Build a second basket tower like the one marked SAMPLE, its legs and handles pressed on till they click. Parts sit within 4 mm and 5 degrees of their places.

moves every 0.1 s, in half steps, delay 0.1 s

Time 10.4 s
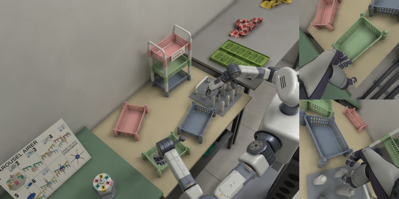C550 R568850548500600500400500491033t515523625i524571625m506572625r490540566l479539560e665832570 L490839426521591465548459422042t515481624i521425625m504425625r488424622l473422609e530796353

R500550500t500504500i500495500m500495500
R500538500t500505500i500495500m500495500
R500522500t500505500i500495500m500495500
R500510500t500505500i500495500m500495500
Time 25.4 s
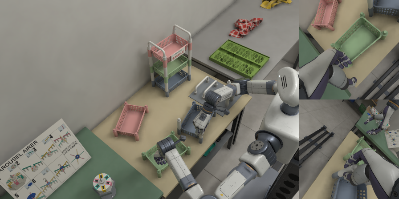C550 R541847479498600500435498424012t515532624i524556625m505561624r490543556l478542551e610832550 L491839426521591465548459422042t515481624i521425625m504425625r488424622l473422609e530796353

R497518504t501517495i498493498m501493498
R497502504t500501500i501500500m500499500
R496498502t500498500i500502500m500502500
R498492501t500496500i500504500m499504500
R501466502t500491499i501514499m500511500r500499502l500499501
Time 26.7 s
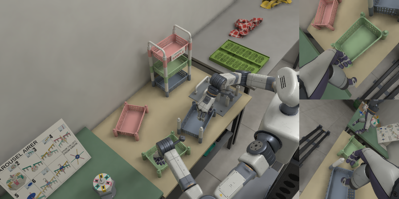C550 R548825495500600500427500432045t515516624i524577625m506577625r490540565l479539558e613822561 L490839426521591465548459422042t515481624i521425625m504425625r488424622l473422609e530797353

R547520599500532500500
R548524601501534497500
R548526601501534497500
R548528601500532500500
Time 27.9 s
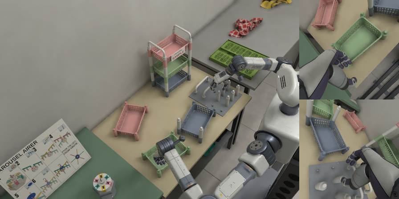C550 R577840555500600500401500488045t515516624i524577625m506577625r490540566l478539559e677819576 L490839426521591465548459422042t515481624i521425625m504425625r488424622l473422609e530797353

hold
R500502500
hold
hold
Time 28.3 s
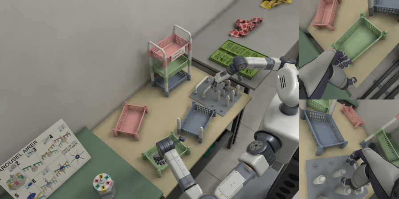C550 R579844559500600500400500492045t515516624i524577625m506577625r490540566l478539559e680818575 L490839426521591465548459422042t515481624i521425625m504425625r488424622l473422609e530797353

R497516499t500505500i500496500m500496500
R497534499
R497552499i500496500m500496500
R500558500t499504500i500496500m500496500
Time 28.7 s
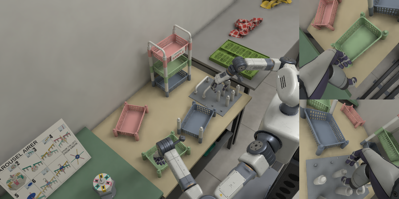C550 R578847558500600500400500492039t516520624i524574625m506574625r490540566l478539559e681819575 L490839426521591465548459422042t515481624i521425625m504425625r488424622l473422609e530797353

R500554500i500496500m500496500
R500544500t500504500i500496500m500496500
R500528500t500504500i500496500m500496500
R500516500t500504500i500496500m500496500
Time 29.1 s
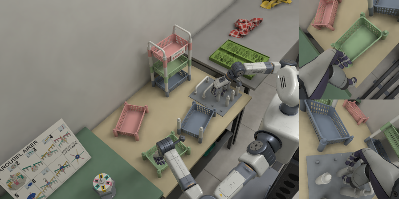C550 R578858558500600500400500492030t515524624i524569625m506570625r490540566l478539559e682822573 L490839426521591465548459422042t515481624i521425625m504425625r488424622l473422609e530797353

Rt500504500i500496500m500496500
Rt500504500i500496500m500496500
Rt500504500i500496500m500496500
Rt500504500i500496500m500496500
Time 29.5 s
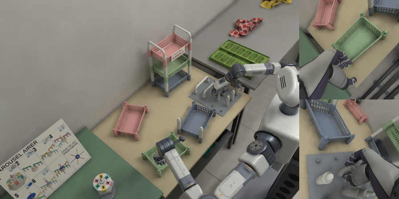C550 R578860558500600500400500492021t515528624i524564625m506565625r490540566l478539559e683822572 L490839426521591465548459422042t515481624i521425625m504425625r488424622l473422609e530797353

Rt500499500i500496500m500501500
Ri500496500m500501500
R500496500t500503500i499500500m500499500
R500490500t501509498i499499499m500496499r500500499
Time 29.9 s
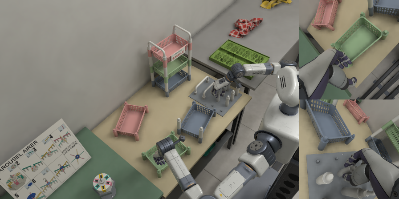C550 R578860558500600500400500492019t515528625i524560625m506564625r490540566l478539559e683822572 L490839426521591465548459422042t515481624i521425625m504425625r488424622l473422609e530797353

R499474498t501510498m500496499r500500497l501501498
R495460498i500497499
R469450491t500509498i499496499m500495498r500500497l501501497
R440446483t500510498i499495499m500494498r500500497
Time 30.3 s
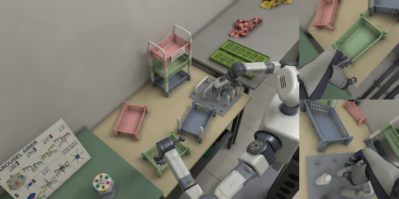C550 R578855558500600500400500492016t515531624i524561625m506563626r490540563l479540558e682821573 L490839426521591465548459422042t515481624i521425625m504425625r488424622l473422609e530797353

R419450476t500510497l500500498
R411460475r500500497l500500498
R406464473t501511497l500500498
R409464474m499493497r500501497l500501498
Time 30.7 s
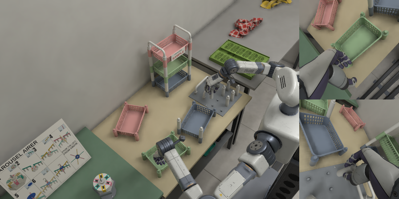C550 R563845554500600500400500492015t515531624i523560625m507563626r490540560l479540555e662826574 L490839426521591465548459422042t515481624i521425625m504425625r488424622l473422609e530797353

R408464472l500501498
R411468473i499495498l500501498
R421476477t500512496r499501498l500501498
R440486483i499495498
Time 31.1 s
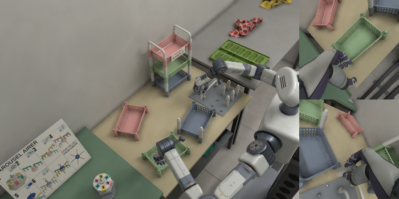C550 R545838549501600500400501492015t515531624i523560625m506563625r491541558l478541552e640826572 L490839426521591465548459422042t515481624i521425625m504425625r488424622l473422609e530797353

R469494491t500513496r499501499
R489498496t501513496r500502499
Rm500493497
Ri499494498
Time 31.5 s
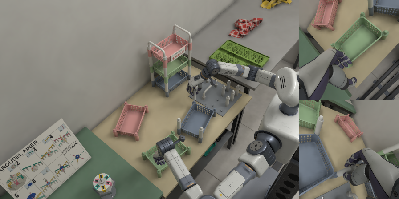C550 R537836546501600500400501492015t515531624i523560625m506563625r490542556l478542551e631825570 L490839426521591465548459422042t515481624i521425625m504425625r488424622l473422609e530797353

Rt501514496m500492497
R499506503
R499518503
R499528503
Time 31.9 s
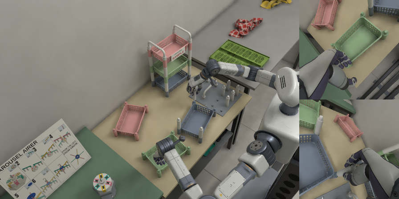C550 R537837547500600500400500492015t515531624i523560625m506563625r490543555l478542551e632825570 L490839426521591465548459422042t515481624i521425625m504425625r488424622l473422609e530797353

R499528503
R500522500
R500518500
R500516500
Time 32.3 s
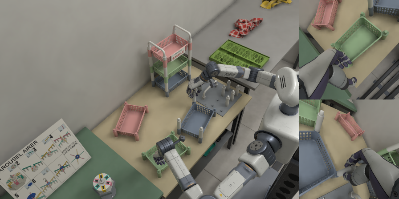C550 R537842547500600500400500492015t515531624i523560625m506563625r490543556l478542551e633827569 L490839426521591465548459422042t515481624i521425625m504425625r488424622l473422609e530797353

R502516499
R501512497
hold
hold
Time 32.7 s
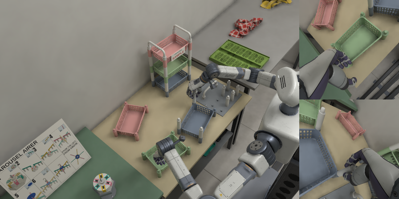C550 R537845547500600500400500492015t515531624i523560625m506563625r490543556l478542551e634828568 L490839426521591465548459422042t515481624i521425625m504425625r488424622l473422609e530797353

R500500500
hold
R500502500t500517495i499493498m500491497r500500501
R502510499t502527490i498488496m499486494
R502520499t502530487i498486494m499484492
R502524499t503531487i498485494m499483492
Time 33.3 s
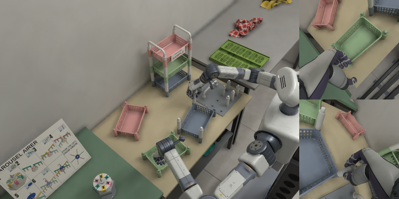C550 R537846546500600500400500492014t515532624i523560625m506563625r490543556l478542551e634829568 L490839426521591465548459422042t515481624i521425625m504425625r488424622l473422609e530797353

R501530502r500500499
R501534502499500498500i498488496
R501540502t504531486i497487495m500484493
hold
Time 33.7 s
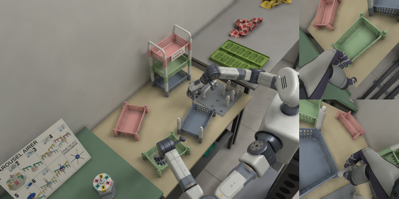C550 R537847546498600501400499492012t515533624i524557624m506562624r490543556l478542551e635830568 L490839426521591465548459422042t515481624i521425625m504425625r488424622l473422609e530796353

hold
hold
R499520503t502516495i498494498m499492498
R499504503t500501500i500500501m500500501
R499498503t500498500i500502500m500502500
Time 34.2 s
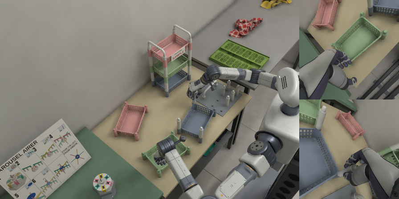C550 R537847546498600501400498492012t515532624i524557624m506563624r490543556l478542551e635830568 L491839426521591465548459422042t515481624i521425625m504425625r488424622l473422609e530797353

R501492502t500497500i500504500m500504500
R501470502t500490500i501513500m500510500r500499502l500499501
R503442501t500486500i501520500m500515500r500496503l501497503
R504416500t500489500i499515500m500509500r500499505l501498505
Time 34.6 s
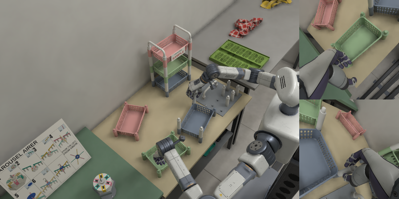C550 R537844546500600500400500492023t515527624i524563625m506568625r490543556l478541551e634828568 L490839426521591465548459422042t515481624i521425625m504425625r488424622l473422609e530797353

R513408500t500495500i499506500r500499503
R542424499500498500500r500501505l500500502
R574454501l500500502
R595488502500496500500
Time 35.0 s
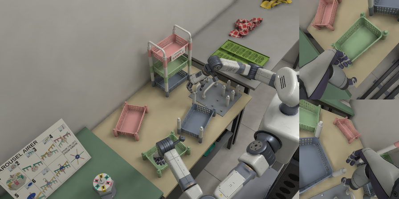C550 R541828546500600500400500491045t515517624i524577625m506577625r490541561l479539556e632821571 L490839426521591465548459422042t515481624i521425625m504425625r488424622l473422609e530797353

R604512502499496498500r500500502l500500502
R603530500499494498500l500500502
R600536499499494498500
R597538498499494498500r500499501l501500501
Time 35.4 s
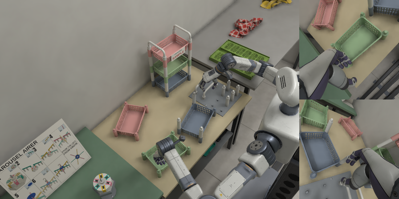C550 R560828547500600500401500489045t515517624i524576625m506577625r490541565l478539558e650823575 L490839426521591465548459422042t515481624i521425625m504425625r488424622l473422609e530797353

R598538500499494498500
R598540500500494500500
R594542500
R573544499499496498500
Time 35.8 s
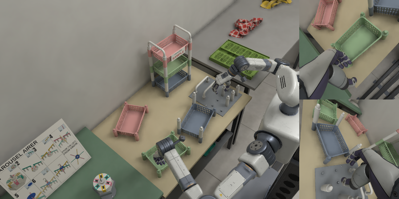C550 R580836547500600500401500485045t515517624i524576625m506577625r490540566l479539559e676820575 L490839426521591465548459422042t515481624i521425625m504425625r488424622l473422609e530797353

R547540499
R522526500
R507512501
hold
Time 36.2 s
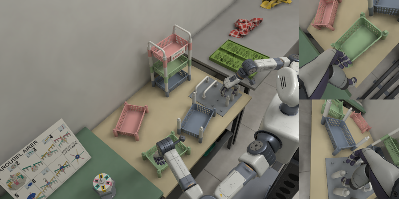C550 R591844546500600500401500483045t515517624i524576625m506577625r490540566l479539559e692813573 L490839426521591465548459422042t515481624i521425625m504425625r488424622l473422609e530797353

hold
hold
R498516501t500505500i500496500m500496500 L493508530
R498534501 L484514562
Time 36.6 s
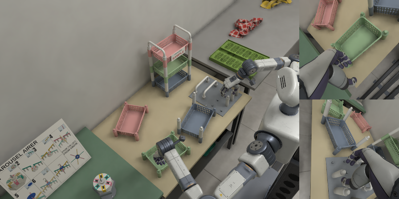C550 R591844547500600500401500483044t515517624i524576625m506577625r490540566l479539559e692813573 L490839427521591465548459423042t515481624i521425625m504425625r488424622l473422609e530797353

R496552502i500496500m500496500 L476522590e453536580
R498560501t500504500i500496500m500496500 L470526602
R500556500t500504500i500496500m500496500 L471528608
R500544500t500504500i500496500m500496500 L471528608
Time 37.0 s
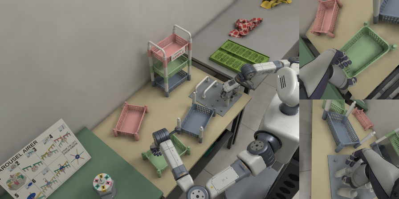C550 R591854547501600500401501483033t515523624i524571625m506571625r490540566l479539559e693815571 L485844445522591465548459422042t515481624i521425625m504425625r488424622l473422609e522803367

R500528500t500504500i500496500m500496500 L471528608
R500516500t500504500i500496500m500496500 L470530606
Rt500504500i500496500m500496500 L477536583
Rt500504500i500496500m500496500 L485538559
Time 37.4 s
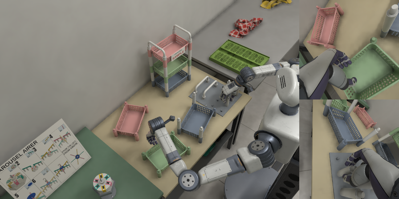C550 R591860547501600500401501483023t515527624i524565625m506566625r490540566l479539559e694817570 L479849466522591465548459423042t515481624i521425625m504425625r488424622l473422609e515809389

Rt500504500i500496500m500496500 L492528529
Rt500504500i500496500m500496500
Rt500499500i500496500m500501500
Rt500503499i499500500m500499500
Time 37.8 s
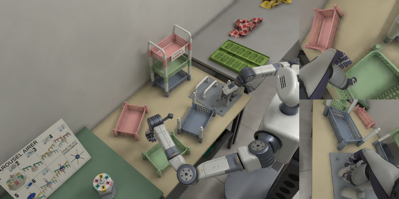C550 R591860547500600500401500483017t515529625i524561625m506563625r490540566l479539559e694817570 L478854472521591465548459423042t515481624i521425625m504425625r488424622l473422609e514812397

R500496500t500510497i499498499m500497498r500500499l500500499
R500490500t501513496i499497498m500495498r500500497l500500497 L500500500
R500474500t501510497
R497458499i499495499r500500497l501500497
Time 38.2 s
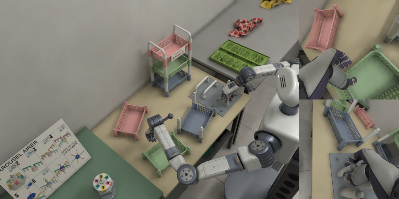C550 R591858547500600500401500483016t516532624i524562625m506563625r490540564l479539557e694817570 L478854472521591465548459422042t515481624i521425625m504425625r488424622l473422609e514812397

R484438490500496500500t500509498m500495498r500500497
R469428478500492500500l501501498
R450432462500488500500r500500497l500500498
R437444451500484500500t500510497l500500498
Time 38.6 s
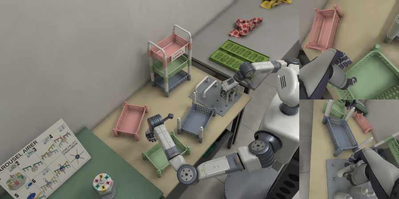C550 R587846544500600500402500480016t516531624i524561625m506563625r491540561l479540554e688818572 L478854472521591465548459422042t515481624i521425625m504425625r488424622l473422609e514812397

R428456445500482500500t500511497i499495498r499500497l500500498
R428466445500484500500m500494498r499501498l500501498
R436478452500488500500
R453488463500492500500r500501499l500501499
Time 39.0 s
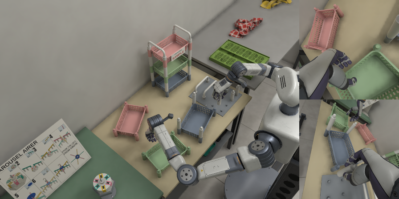C550 R573837533500600500405500468015t515531624i524561625m506563625r490540558l479540552e663826574 L478854472521591465548459422042t515481624i521425625m504425625r488424622l473422609e514812397

R474496479t501512497r500501499l500501499
hold
hold
Ri499494498r500502499
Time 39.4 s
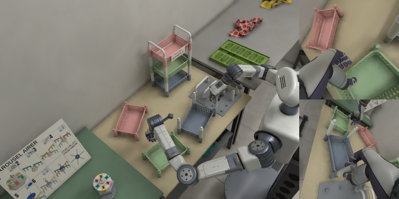C550 R568836529500600500406500466015t516532624i524562625m506563625r490541557l478541551e653828573 L478854472521591465548459422042t515481624i521425625m504425625r488424622l473422609e514812397

Rt500512496
R500506500t500513496m500493497
R500518500
R500526500
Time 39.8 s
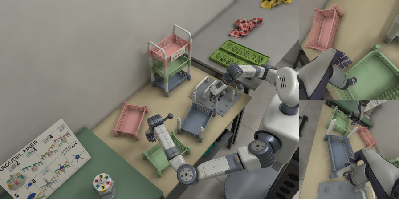C550 R568837529500600500406500466015t515532624i524561625m506563625r490543556l478541551e653828573 L478854472521591465548459422042t515481624i521425625m504425625r488424622l473422609e514812397

R501528502
R501522502
R500520500
R500518500
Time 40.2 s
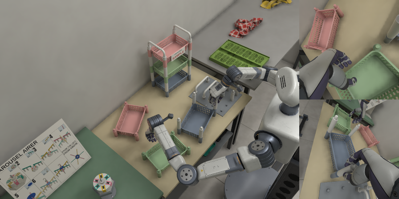C550 R568842529500600500406500466015t515532624i524561625m506563625r490543556l478541551e656830572 L478854472521591465548459422042t515481624i521425625m504425625r488424622l473422609e514812397

R501516502
R501510502
hold
hold
